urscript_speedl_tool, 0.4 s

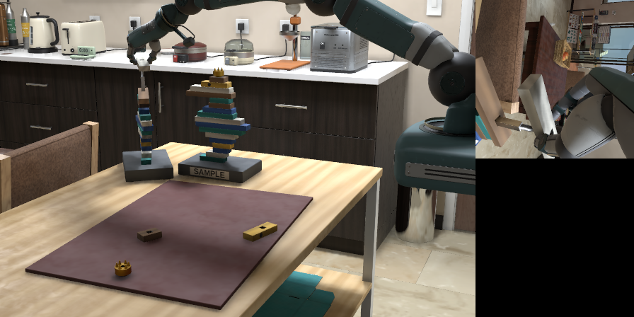R -261 209 1714, -16 73 66, -97 0 -24, 12, tips 15 27 124, 16 64 125, 6 45 63. Base. Camera 526, 0 27 96, 100 1 0

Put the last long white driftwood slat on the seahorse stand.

speedl(in_tool([0.008, 0.005, 0.012, 0.06, 0.13, 0.07]), a=5)
rq_move(255)
set_thumb([0.000, 0.000, 0.000])
set_index([0.000, 0.000, 0.000])
set_middle([0.000, 0.000, 0.000])
set_base([0.000, 0.000, 0.000])
